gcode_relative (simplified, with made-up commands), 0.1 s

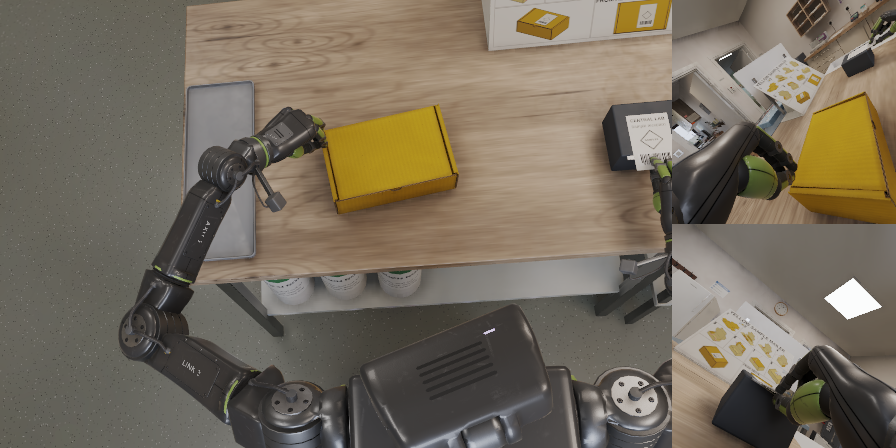R 494 -420 938, 88 2 -47, 47 1 88, 0, tips 16 42 123, 18 55 126, 6 44 68, -10 40 60, -21 40 55. L 560 201 1004, 27 -31 -91, -58 70 -41, 0, tips 16 -42 124, 24 -51 126, 6 -49 125, -10 -41 60, -22 -40 55. Base. Camera -8 68 2179, 32 8 -94, -3 -99 -10

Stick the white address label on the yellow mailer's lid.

T1 M100 (thumb) 0.2 1.2 -0.1
T1 M100 (index) 0.4 -2.1 -1.0
T1 M100 (middle) 0.0 1.0 0.0
